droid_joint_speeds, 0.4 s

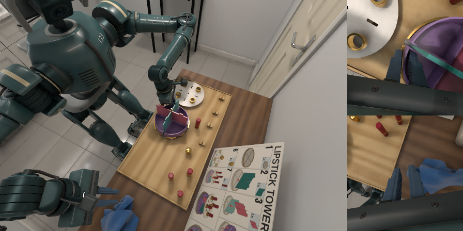R joints 103 84 -84 115 -81 78 1, 437 -349 212, 40 24 -88, 52 -86 0, 14. L joints 87 31 -95 121 -113 90 108, 405 89 55, 29 8 -95, 29 -96 1, 14. Torso joints 319. Base. Camera 598 -297 701, -23 45 -86, 89 45 0

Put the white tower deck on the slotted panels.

[0.00, 0.00, 0.00, 0.00, 0.00, 0.00, 0.00, 0.88, 0.09, 0.00, 0.10, 0.04, 0.15, 0.09, 0.00, 0.88, 0.000, 0.000, 0.000, 0.000]
